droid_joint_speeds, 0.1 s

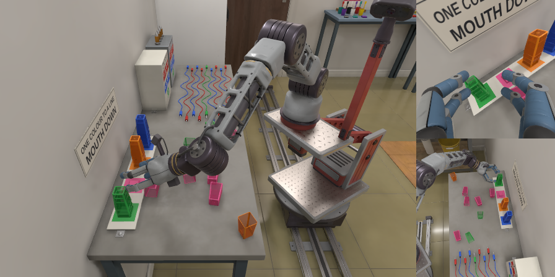R joints -23 50 75 -71 58 -137, 1065 106 139, 57 -63 -53, -82 -51 -28, 58, tips 19 -37 147, 18 37 146, -18 37 147, -18 -37 147. Torso joints 382. Base. Camera 1152 667 680, -39 -69 -61, -87 50 0

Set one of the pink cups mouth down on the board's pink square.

[0.27, 0.00, -0.57, 1.56, 0.36, -0.29, 0.54, 0.000, 0.000, 0.000, 0.000, 0.000, 0.000, 0.000, 0.000, 0.000, 0.000, 0.000, 0.000, 0.000, 0.000, 0.000, 0.00]
